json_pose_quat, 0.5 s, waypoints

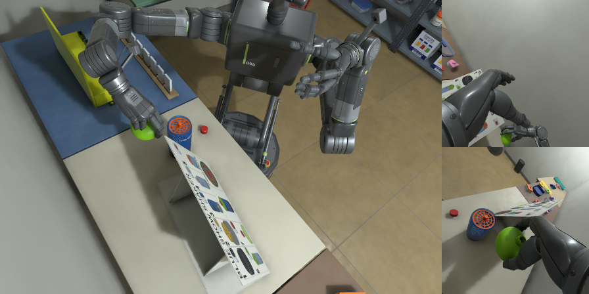R 533 -289 1002, 0 0 -100, 30 95 0, 80, tips 15 0 124, 24 95 125, 6 95 125, -10 43 56, -22 42 51. L 466 65 1297, 28 -96 9, -96 -28 -2, 96, tips 15 12 123, 21 -106 124, 4 -106 125, -13 -107 122, -28 -104 102. Base. Camera 1007 -27 1723, -54 -4 -84, -24 96 11
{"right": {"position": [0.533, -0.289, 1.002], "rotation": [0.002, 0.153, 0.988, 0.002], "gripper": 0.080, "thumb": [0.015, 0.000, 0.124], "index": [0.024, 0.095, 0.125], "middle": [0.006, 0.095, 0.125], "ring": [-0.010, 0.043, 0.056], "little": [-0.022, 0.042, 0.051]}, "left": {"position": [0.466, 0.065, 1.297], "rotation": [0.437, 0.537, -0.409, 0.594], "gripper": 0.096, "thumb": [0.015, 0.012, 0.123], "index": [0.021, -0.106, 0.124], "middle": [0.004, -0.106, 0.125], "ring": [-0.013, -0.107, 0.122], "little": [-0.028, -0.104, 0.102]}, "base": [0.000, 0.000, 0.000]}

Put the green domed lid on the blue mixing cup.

{"right": {"position": [0.459, -0.213, 0.984], "rotation": [-0.002, -0.056, 0.998, 0.002], "gripper": 0.065, "thumb": [0.017, 0.038, 0.121], "index": [0.023, 0.075, 0.126], "middle": [0.006, 0.076, 0.124], "ring": [-0.010, 0.044, 0.055], "little": [-0.021, 0.042, 0.051]}, "left": {"rotation": [0.437, 0.537, -0.409, 0.595]}}
